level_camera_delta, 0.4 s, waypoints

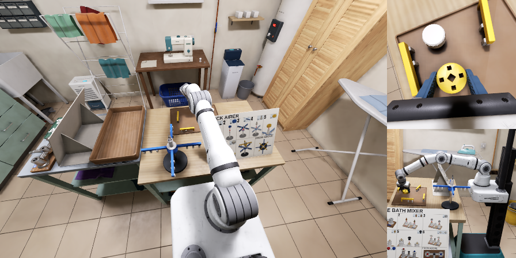R 54 730 772, 49 87 -9, -18 0 -98, 57. Base. Head -9 51. Camera 756, 0 78 63, 100 0 0

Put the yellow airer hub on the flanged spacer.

R496459489500500500490 B500500500 E501500
